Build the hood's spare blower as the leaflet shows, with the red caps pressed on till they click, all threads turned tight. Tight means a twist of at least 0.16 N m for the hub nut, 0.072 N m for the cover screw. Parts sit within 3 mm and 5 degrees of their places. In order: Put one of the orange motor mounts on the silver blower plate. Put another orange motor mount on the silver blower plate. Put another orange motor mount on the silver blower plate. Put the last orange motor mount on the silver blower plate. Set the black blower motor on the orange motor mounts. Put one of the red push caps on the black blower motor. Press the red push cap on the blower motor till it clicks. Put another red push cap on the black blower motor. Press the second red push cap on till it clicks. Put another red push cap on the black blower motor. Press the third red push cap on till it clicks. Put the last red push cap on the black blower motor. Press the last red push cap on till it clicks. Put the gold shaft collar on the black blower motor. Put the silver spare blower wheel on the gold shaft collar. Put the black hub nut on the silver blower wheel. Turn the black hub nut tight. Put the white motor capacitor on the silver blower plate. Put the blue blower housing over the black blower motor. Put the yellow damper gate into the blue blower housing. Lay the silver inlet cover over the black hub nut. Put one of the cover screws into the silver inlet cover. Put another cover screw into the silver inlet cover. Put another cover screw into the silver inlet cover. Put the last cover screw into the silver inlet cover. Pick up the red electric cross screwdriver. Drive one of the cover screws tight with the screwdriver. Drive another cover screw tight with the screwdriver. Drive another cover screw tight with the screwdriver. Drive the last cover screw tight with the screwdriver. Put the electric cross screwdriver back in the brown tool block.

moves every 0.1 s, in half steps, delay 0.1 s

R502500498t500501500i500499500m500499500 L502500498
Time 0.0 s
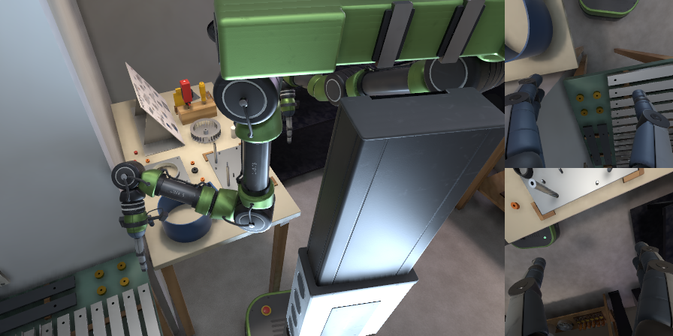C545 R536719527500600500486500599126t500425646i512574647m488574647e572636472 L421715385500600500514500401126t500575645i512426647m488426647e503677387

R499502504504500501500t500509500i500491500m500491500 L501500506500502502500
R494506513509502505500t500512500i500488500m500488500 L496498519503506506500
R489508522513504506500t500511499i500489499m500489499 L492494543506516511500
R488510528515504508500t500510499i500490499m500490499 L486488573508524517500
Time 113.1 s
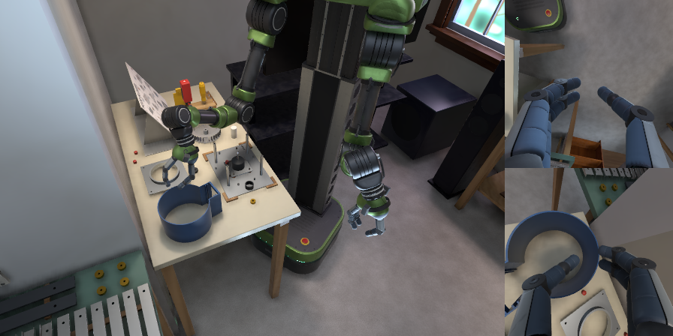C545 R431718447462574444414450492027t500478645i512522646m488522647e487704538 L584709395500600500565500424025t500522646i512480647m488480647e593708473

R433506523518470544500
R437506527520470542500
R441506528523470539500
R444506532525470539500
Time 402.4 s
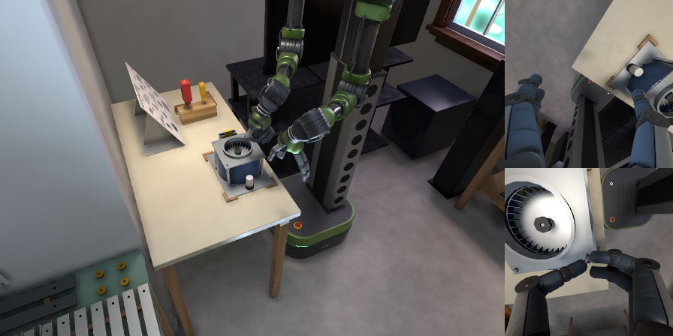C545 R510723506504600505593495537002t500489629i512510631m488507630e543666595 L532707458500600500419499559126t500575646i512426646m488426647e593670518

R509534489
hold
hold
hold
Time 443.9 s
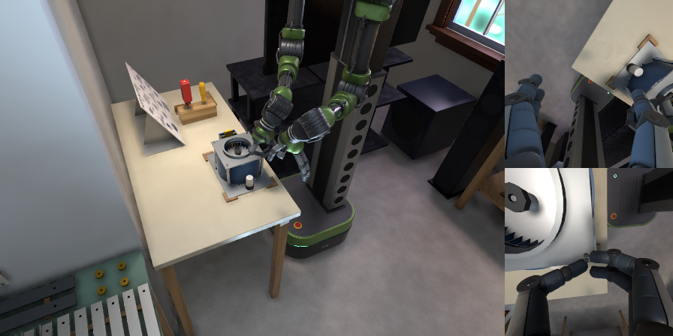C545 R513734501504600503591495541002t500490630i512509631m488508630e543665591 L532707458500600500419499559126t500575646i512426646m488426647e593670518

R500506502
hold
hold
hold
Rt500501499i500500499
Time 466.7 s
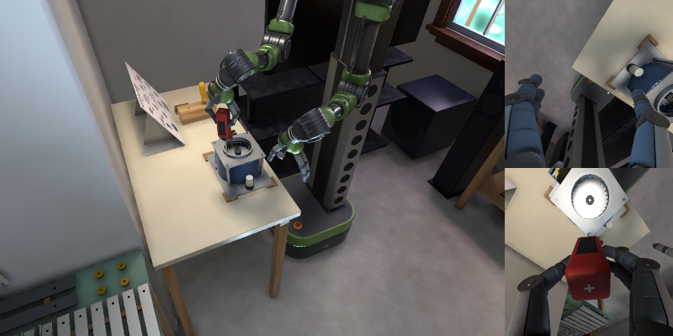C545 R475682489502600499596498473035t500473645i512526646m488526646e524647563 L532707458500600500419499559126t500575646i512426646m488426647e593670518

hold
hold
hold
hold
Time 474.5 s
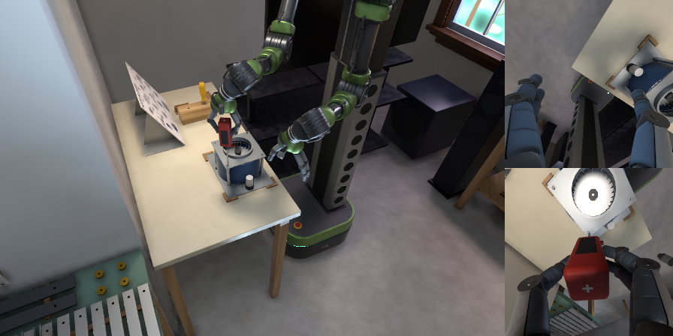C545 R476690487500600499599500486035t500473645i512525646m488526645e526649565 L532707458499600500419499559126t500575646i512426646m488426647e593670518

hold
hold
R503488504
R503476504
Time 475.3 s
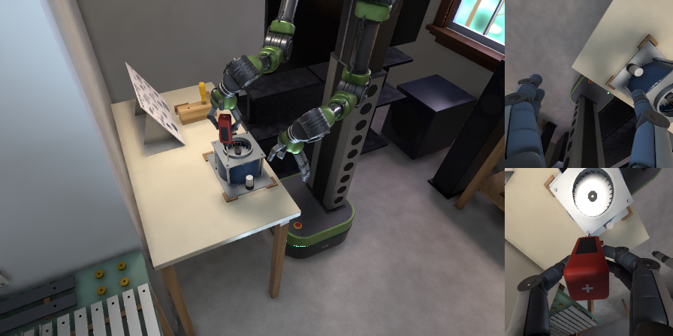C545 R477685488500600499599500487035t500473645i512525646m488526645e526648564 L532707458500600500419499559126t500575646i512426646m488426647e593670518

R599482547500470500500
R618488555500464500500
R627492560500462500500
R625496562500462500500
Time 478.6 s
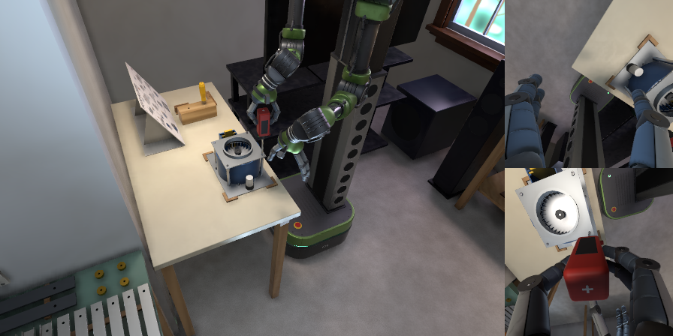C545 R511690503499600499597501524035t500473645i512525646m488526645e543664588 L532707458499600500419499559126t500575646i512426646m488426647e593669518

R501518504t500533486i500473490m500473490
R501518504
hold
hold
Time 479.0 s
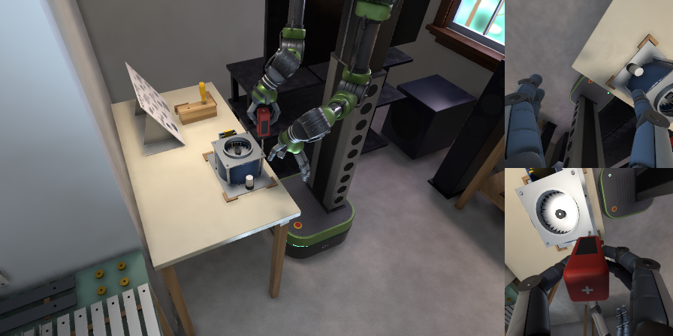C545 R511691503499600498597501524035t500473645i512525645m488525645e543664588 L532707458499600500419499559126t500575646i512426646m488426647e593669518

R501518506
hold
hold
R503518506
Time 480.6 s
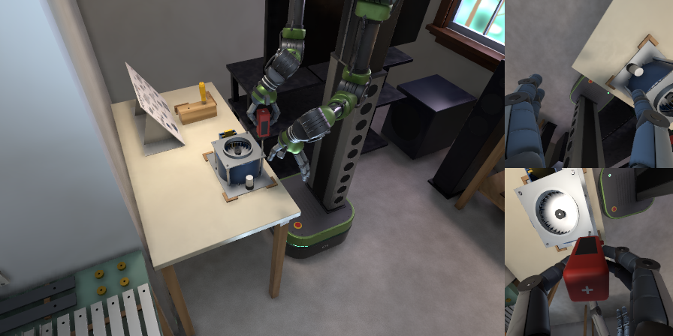C545 R511691503499600499597501524035t500473645i512525645m488525645e543664588 L532707458499600500419499559126t500575646i512426646m488426647e593670518

R503518504
hold
R503518504
R501518506
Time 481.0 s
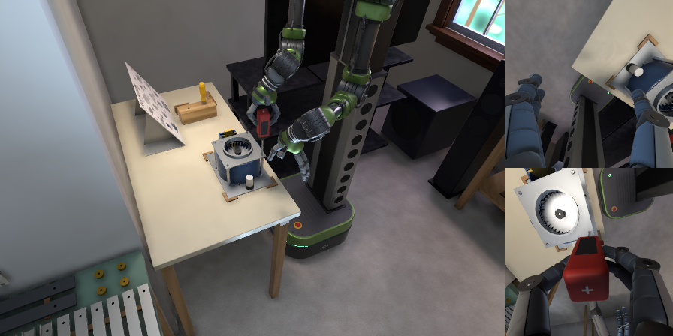C545 R511691503499600499597501524035t500473645i512525645m488525645e543664588 L532707458499600500419499559126t500575646i512426646m488426647e593670518

hold
hold
hold
hold
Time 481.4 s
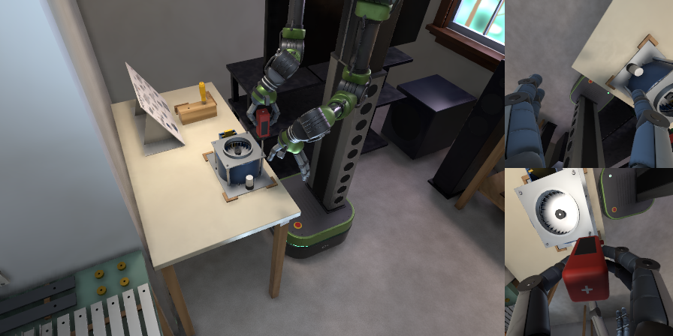C545 R511692503499600499597501525035t500473645i512525645m488526645e543664589 L532707458499600500419499559126t500575646i512426646m488426647e593670518

hold
hold
hold
hold
hold
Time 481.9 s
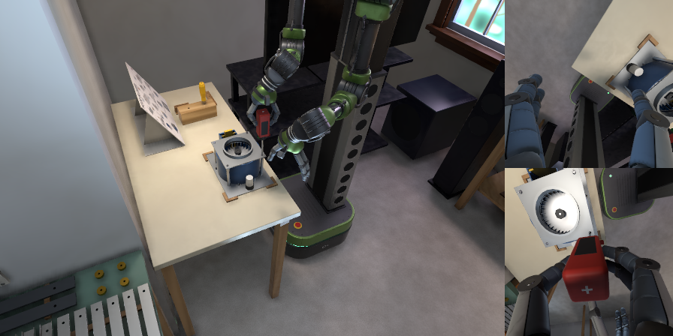C545 R511692503499600499597501526035t500473645i512525645m488526645e543664589 L532707458499600500419499559126t500575646i512426646m488426647e593670518

hold
hold
hold
R503516504502494500500
R503514504502484500500
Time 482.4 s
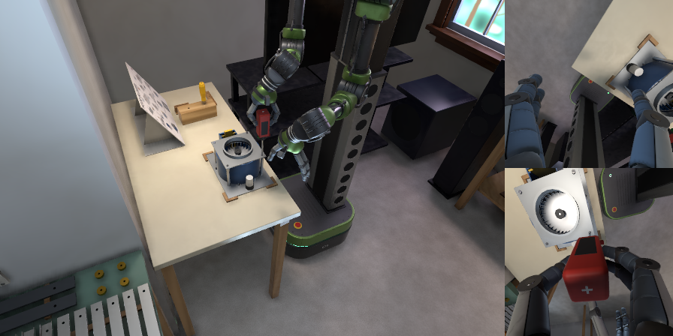C545 R511692503499600499597501525035t500473645i512525645m488526645e543664589 L532707458499600500419499559126t500575646i512426646m488426647e593670518

R503512504500480500500
R503508506500480500500
R501504506500486500500
R501498506
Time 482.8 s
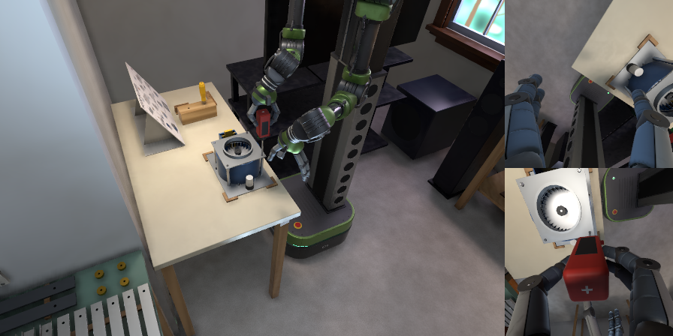C545 R511692503499600499594501535035t500473645i512525645m488526645e543665590 L532707458499600500419499559126t500575646i512426646m488426647e593670518

R501492506
R503488504
R503486504
hold
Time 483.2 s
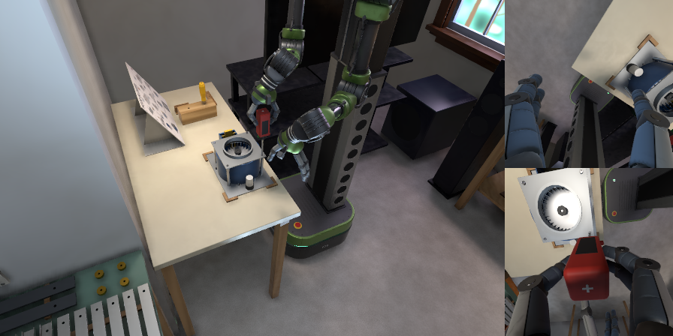C545 R511691503499600499593501537035t500473645i512525646m488526645e543665590 L532707458500600500419499559126t500575646i512426646m488426647e593670518

hold
hold
hold
R500490502
R501476504
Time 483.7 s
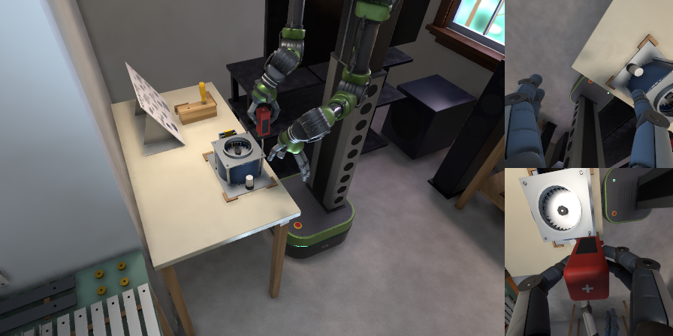C545 R511690503499600499593501537035t500473645i512525646m488526645e543665590 L532707458500600500419499559126t500575646i512426646m488426647e593670518

R499460508
R494448519500502500500
R484454545500504500500
R471466572500508500500
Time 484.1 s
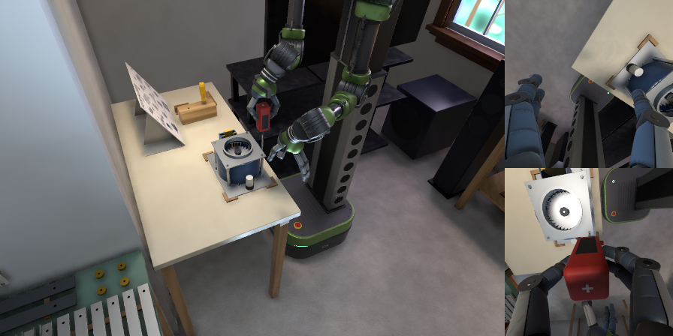C545 R511684504499600499593501537035t500473645i512525646m488526645e543664589 L532707458500600500419499559126t500575646i512426646m488426647e593670518

R459480602500512500500
R452488620500514500500
R449492628500514502500
R449496628500514502500
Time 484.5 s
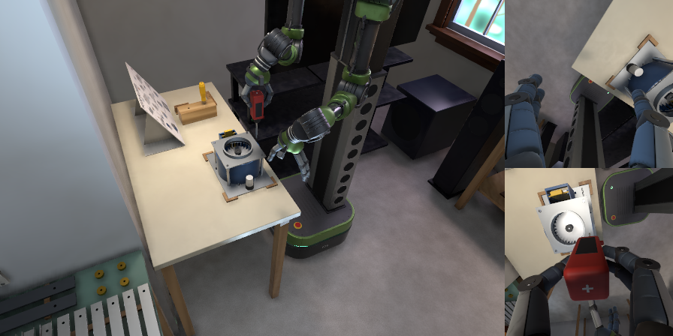C545 R504680519499600499595501531035t500473645i512525646m488526645e542667597 L532707458499600500419499559126t500575646i512426646m488426647e593670518

R455508613502512502500
R464520592502510500500
R478532560502508500500
R488534534
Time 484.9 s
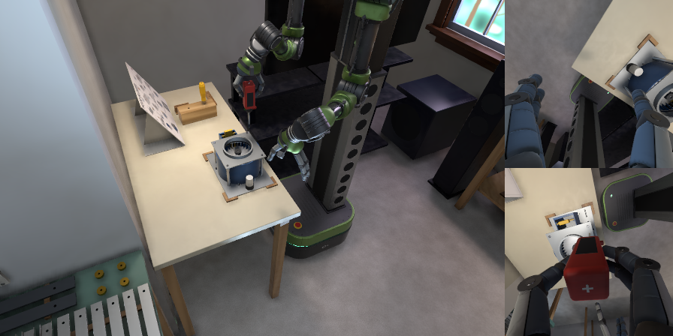C545 R497682536499600499597501525035t500473645i512525646m488526645e544669609 L532707458499600500419499559126t500575646i512426646m488426647e593670518

R496528515
R499516506
hold
hold
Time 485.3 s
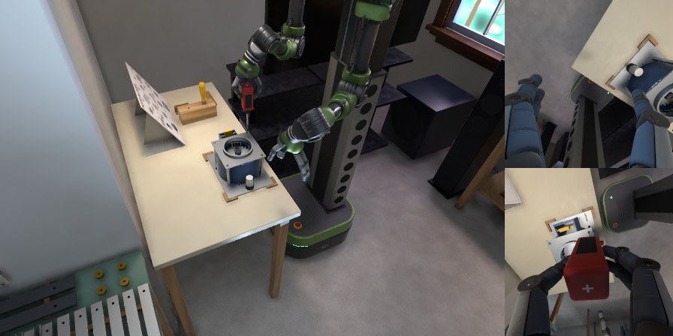C545 R496686539499600500597501523035t500473645i512525646m488526645e546669613 L532707458500600500419499559126t500575646i512426646m488426647e593670518

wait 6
R502500500
hold
hold
hold
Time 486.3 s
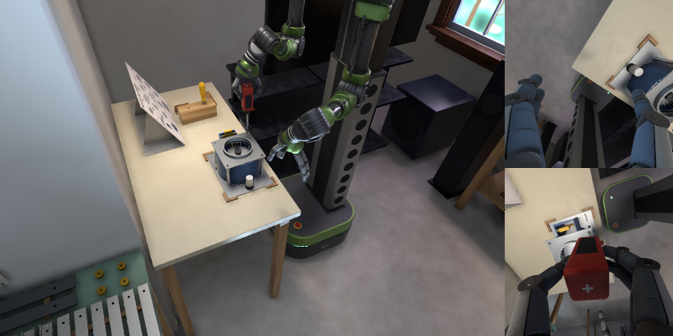C545 R496686538499600500597501523035t500473645i512525646m488526645e546669613 L532707458500600500419499559126t500575646i512426646m488426647e593670518

hold
R500504502
R500510502498500500500
R498516502
R498516502
R500512502
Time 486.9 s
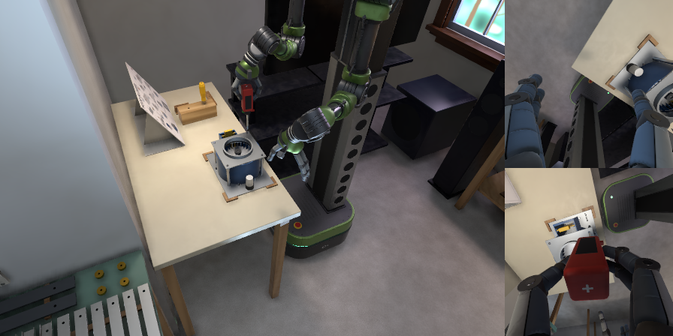C545 R495687538499600499597501523035t500473645i512525646m488526645e546669614 L532707458500600500419499559126t500575646i512426646m488426647e593670518

hold
hold
hold
hold
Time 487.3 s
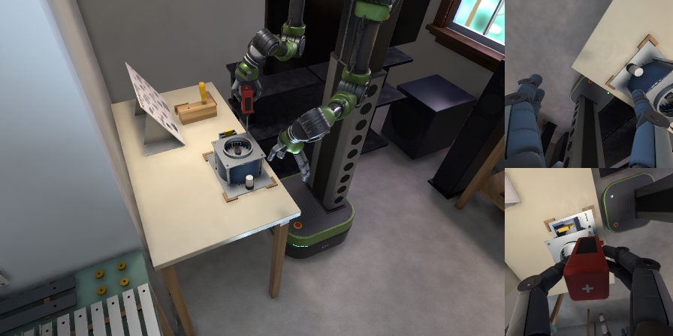C545 R495689538499600499597501523035t500473645i512525646m488526645e546669615 L532707458500600500419499559126t500575646i512426646m488426647e593670518

hold
R500502502
hold
R500504502
R502508502
R502514502t500534485m500474491
R503518504
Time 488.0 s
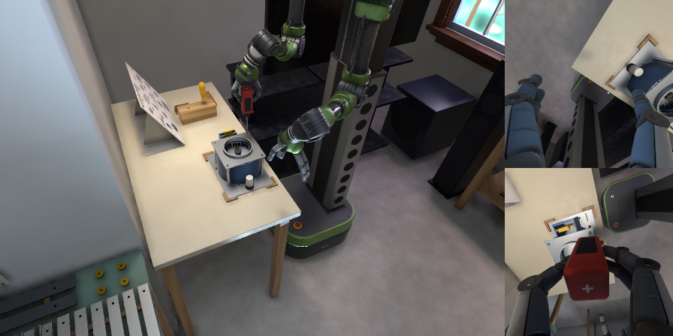C545 R495689538499600499597501523035t500473645i512525646m488526645e546669615 L532707458500600500419499559126t500575646i512426646m488426647e593670518

R503518504
R503514504
hold
R501514504
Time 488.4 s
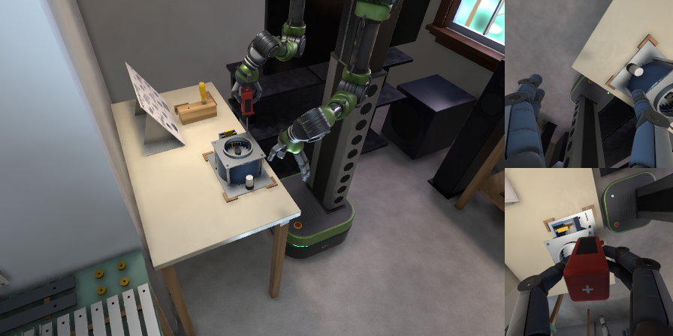C545 R495691538499600499597502523035t500473645i512526646m488526645e547669615 L532707458499600500419499559126t500575646i512426646m488426647e593669518

hold
hold
R501516504
hold
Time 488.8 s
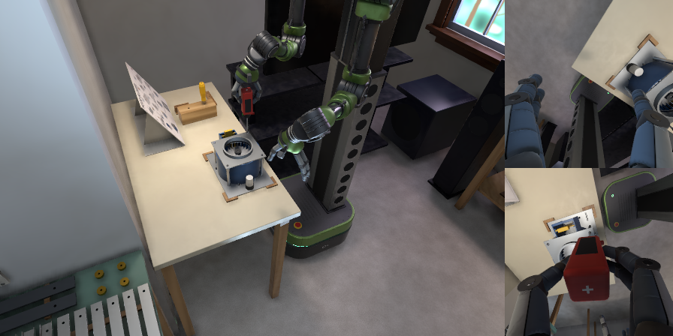C545 R495691538499600498597502523035t500473645i512526646m488526645e547669615 L532707458499600500419499559126t500575646i512426646m488426647e593669518

hold
hold
hold
hold
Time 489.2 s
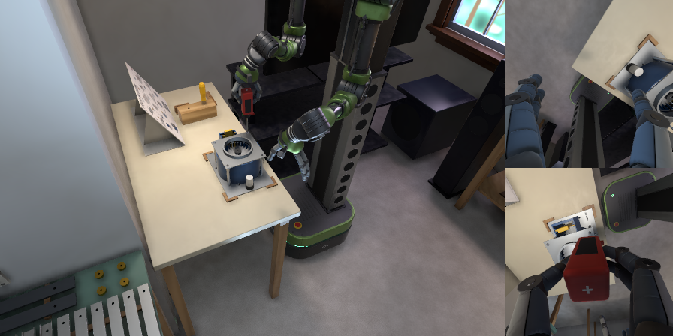C545 R495691538499600498597502523035t500473645i512526646m488526645e547669615 L532707458499600500419499559126t500575646i512426646m488426647e593670518

R503516504
hold
hold
hold
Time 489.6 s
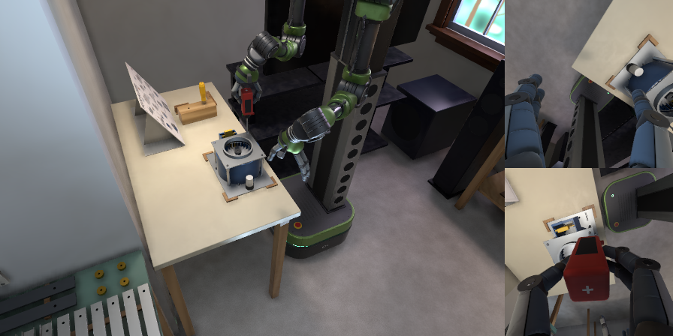C545 R495691538499600498597502523035t500473645i512526646m488526645e547669615 L532707458499600500419499559126t500575646i512426646m488426647e593670518

R501516504
hold
hold
hold
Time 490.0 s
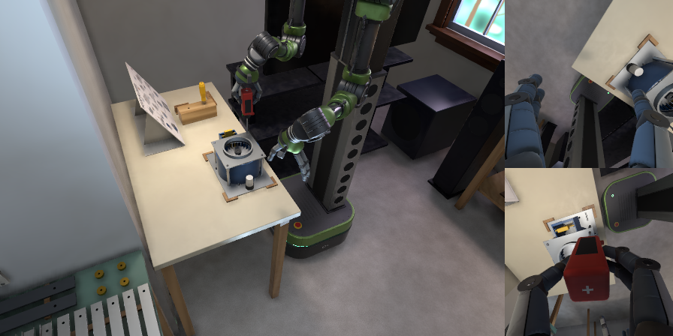C545 R495691538499600498597502523035t500473645i512526646m488526645e547669615 L532707458499600500419499559126t500575646i512426646m488426647e593670518

hold
R503516504
hold
hold
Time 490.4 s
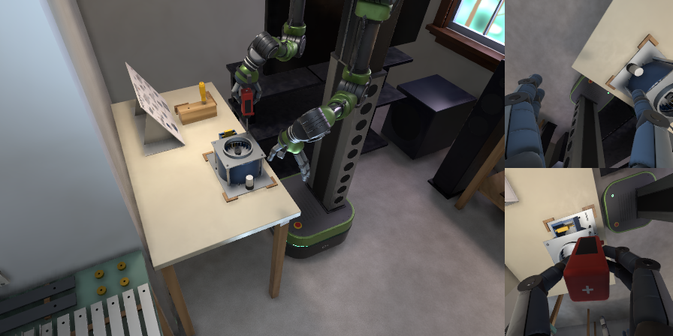C545 R495692538499600498597502523035t500473645i512526646m488526645e547669615 L532707458499600500419499559126t500575646i512426646m488426647e593670518

hold
hold
hold
hold
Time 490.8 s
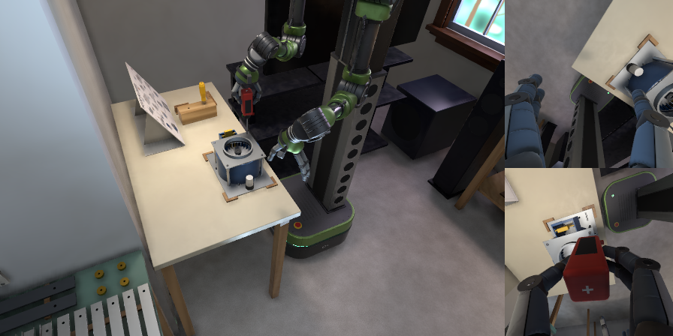C545 R495692538499600499597502524035t500473645i512525645m488526645e547669616 L532707458499600500419499559126t500575646i512426646m488426647e593670518

Rt500533485i500474491m500473491
hold
hold
hold
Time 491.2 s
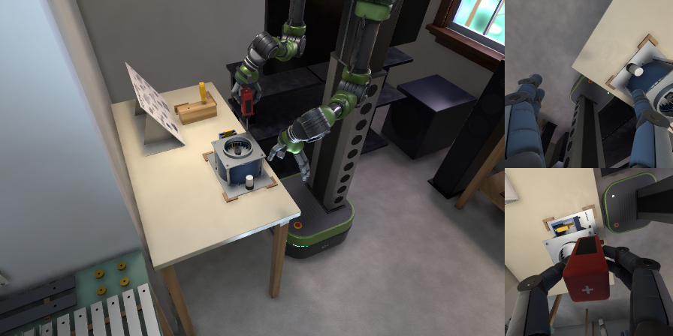C545 R495692538499600498597502525035t500473645i512525645m488526645e547669616 L532707458499600500419499559126t500575646i512426646m488426647e593670518

hold
hold
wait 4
R501514506500494500500
R501512504500484500500
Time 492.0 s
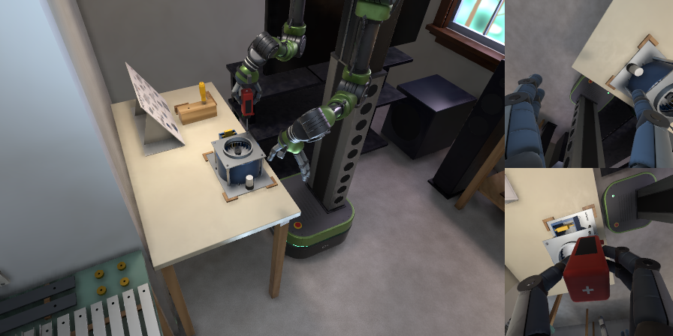C545 R495692538499600498597502525035t500473644i512525645m488526645e547669616 L532707458499600500419499559126t500575646i512426646m488426647e593670518

R501510506500480500500
R501506504500480502500
R501502506500486502500
R501496504
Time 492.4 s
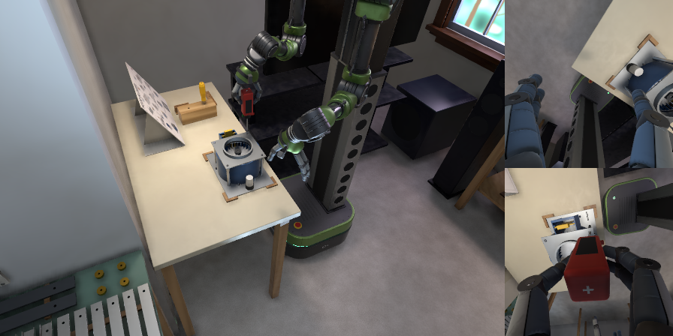C545 R495692538499600498594502533035t500474644i512526646m488526645e547670617 L532707458499600500419499559126t500575646i512426646m488426647e593670518

R501490504500496500500
R500486502
R500486502
hold
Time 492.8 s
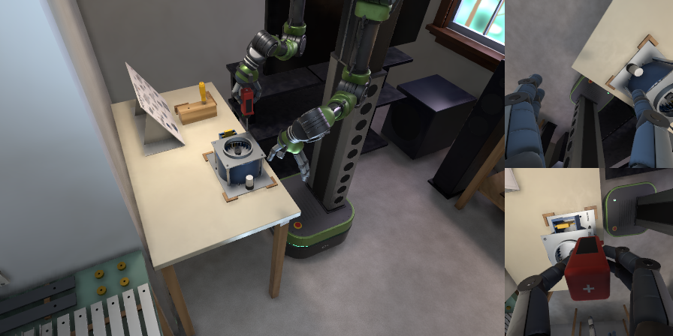C545 R495691538499600499593501537035t500474644i512526646m488526646e548670617 L532707458500600500419499559126t500575646i512426646m488426647e593670518

hold
hold
hold
R502488502
R500474502
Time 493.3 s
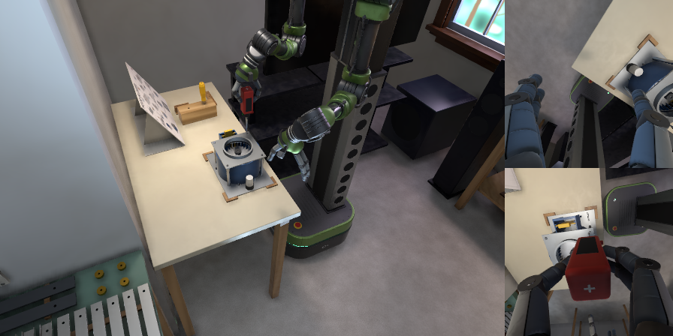C545 R495690538499600498593502537035t500474644i512526646m488526646e547669617 L532707458500600500419499559126t500575646i512426646m488426647e593670518

R497458506500504500500
R490452513500508500500
R470464532500520500500
R450482549500530500500
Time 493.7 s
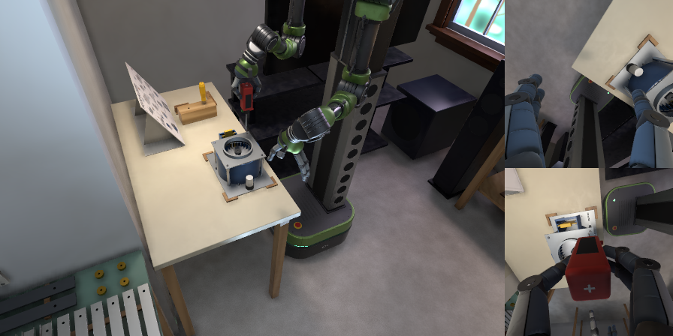C545 R495685539499600499594502535035t500474644i512526646m488526646e546669615 L532707458500600500419499559126t500575646i512426646m488426647e593670518

R430500566500540500500
R419510575500546500500
R416516580500550500500
R414518582500552500500
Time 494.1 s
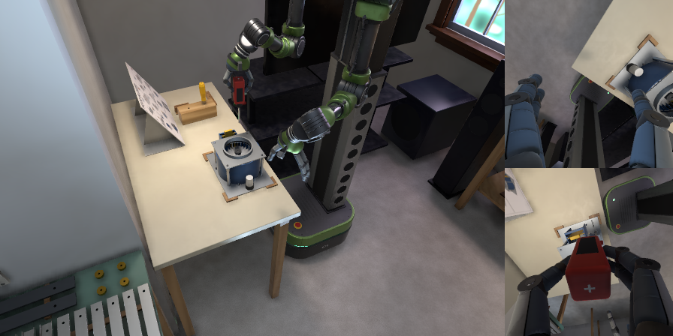C545 R485683547499600499598501518035t500474644i512526646m488526646e545669614 L532707458500600500419499559126t500575646i512426646m488426647e593670518

R414518582502552500500
R414518580502552500500
R414518580502552502500
R414518580500552502500
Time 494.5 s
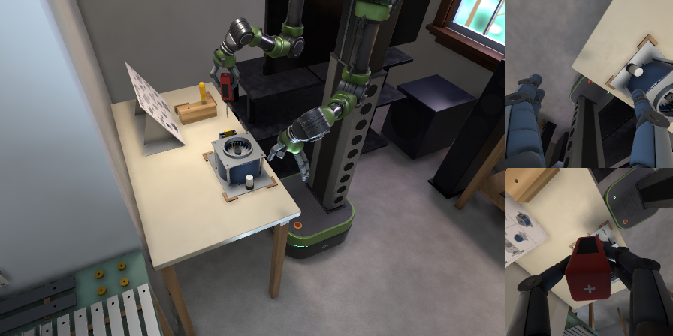C545 R471686560499600499599500489035t500474644i512526646m488526646e543669614 L532707458500600500419499559126t500575646i512426646m488426647e593670518

R412516582500552502500
R412518582500552502500
R412516582500552502500
R414518582502552502500
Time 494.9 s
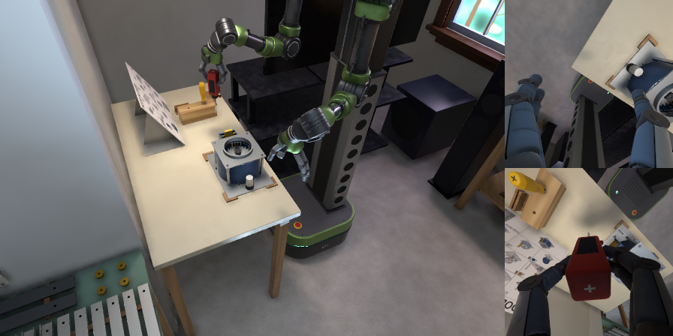C545 R457689572499600499592501462035t500474644i512526646m488526646e539669612 L532707458500600500419499559126t500575646i512426646m488426647e593670518

R414516580502550500500
R414516580502550500500
R414516580500550502500
R414516580500552502500
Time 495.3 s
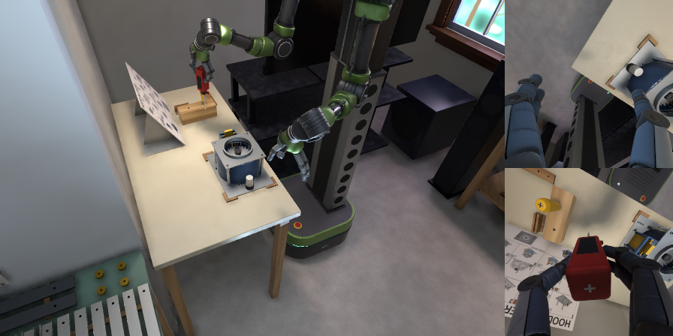C545 R443692585499600500578501438035t500474644i512526646m488526646e530667610 L532707458500600500419499559126t500575646i512426646m488426647e593670518

R414516582500552502500
R416518580502552502500
R423526573502546502500
R436536561502538502500
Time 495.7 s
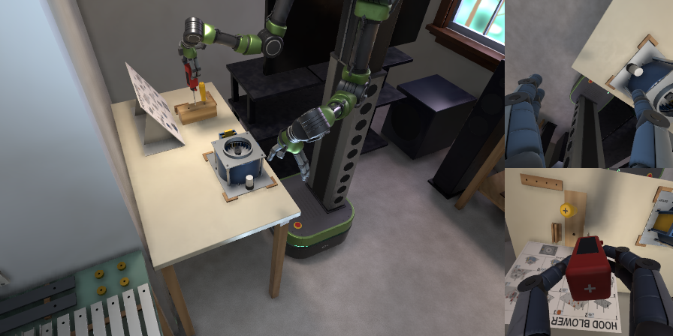C545 R429694597499600500558501419035t500474644i512526646m488526646e519664609 L532707458500600500419499559126t500575646i512426646m488426647e593670518

R457542542500526502500
R477540523
R493528511
R501514504500502500500
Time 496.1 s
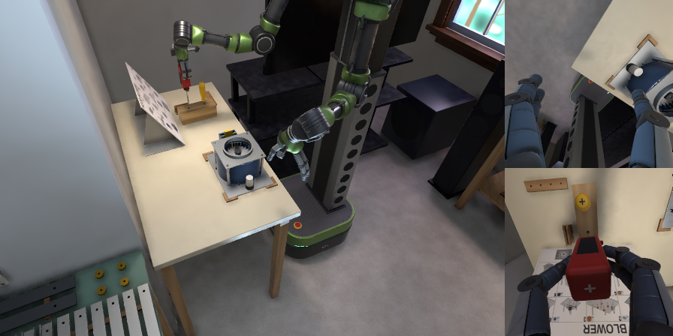C545 R421701605499600501543501410035t500474644i512526646m488526646e512661610 L532707458500600500419500559126t500575646i512426646m488426647e593670518

hold
hold
hold
hold
hold
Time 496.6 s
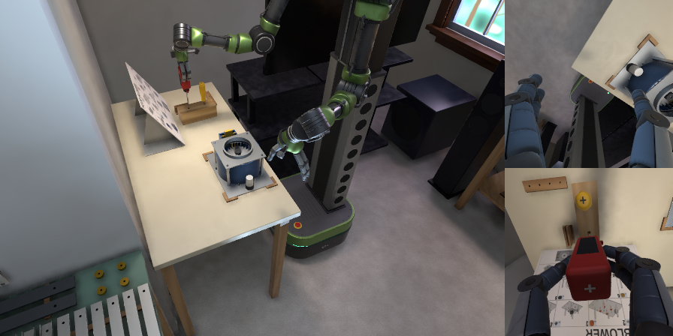C545 R420703605499600501542501409035t500474644i512526646m488526646e511661610 L532707458500600500419500559126t500575646i512426646m488426647e593670518

hold
hold
hold
R504498499
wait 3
R500504502t500532486i500472489m500472489
R498508502498500500500
R496510503496500499500
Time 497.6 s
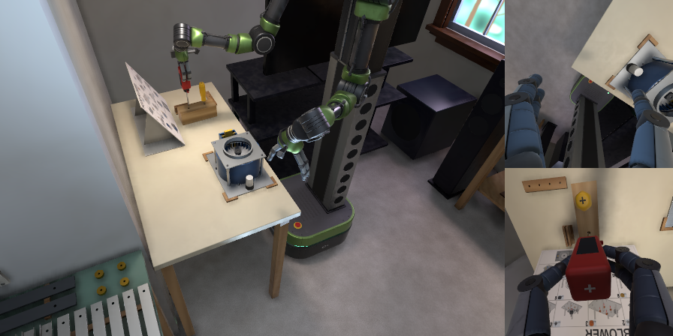C545 R420703605499600501542501409035t500474644i512526646m488526646e512661610 L532707458500600500419500559126t500575646i512426646m488426647e593670518

R496510503
hold
R500504502
R500508502
